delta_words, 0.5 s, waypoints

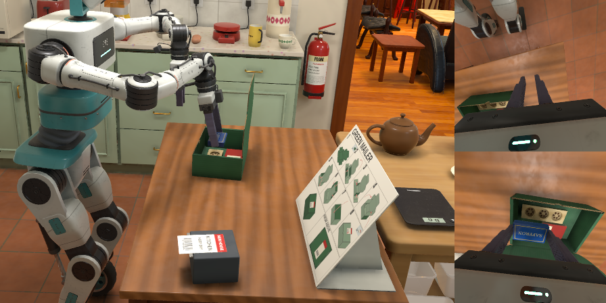R -1 692 1640, 23 97 -3, 12 1 99, 89. L -144 667 1913, 4 100 0, 11 0 99, 26. Base. Camera 1614, 2 41 91, 100 -5 0

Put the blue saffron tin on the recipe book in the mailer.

R right 56 down 28 away 92 tipright 1 close 6 L right 0 tipaway 0 B500500500
